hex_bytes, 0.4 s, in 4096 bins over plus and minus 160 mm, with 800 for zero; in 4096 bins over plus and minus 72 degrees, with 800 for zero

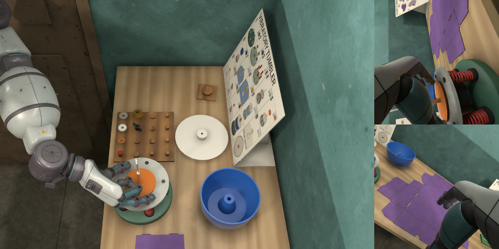R -202 891 94, 0 100 -1, 100 0 8, 119, tips 21 -14 152, 30 130 154, 6 130 154. L -105 986 459, 66 56 50, -61 0 79, 70, tips 21 3 154, 21 -119 155, 9 -56 84. Base. Camera 1098, 3 83 55, 100 -3 0

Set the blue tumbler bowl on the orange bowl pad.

8008008008008008000008008008008008008008008008007D68077B580080080069F800800800800800800800811846800800800
